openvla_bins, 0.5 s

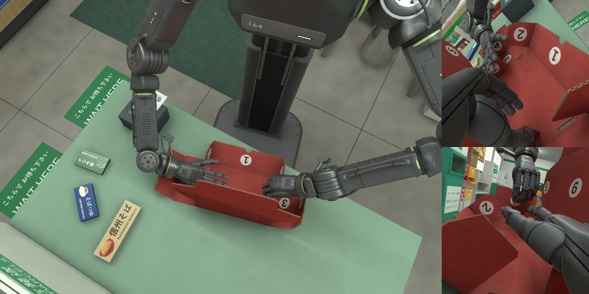R -32 77 1095, 61 10 78, 72 36 -60, 41, tips 58 74 73, 29 123 78, 5 132 82, -20 125 78, -42 106 64. L 166 122 1010, -2 40 92, 97 22 -7, 26, tips 13 -20 104, 17 -58 105, 3 -59 105, -10 -59 102, -23 -61 92. Base. Camera 1080, 1 -37 -93

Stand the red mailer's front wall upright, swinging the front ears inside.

128 128 128 128 128 128 130 128 128 128 128 128 128 128 128 128 128 128 128 129 126 132 136 117 153 130 127 130 29 129 115 125 128 136 126 128 133 127 128 130 128 128 131 128 128 128 128
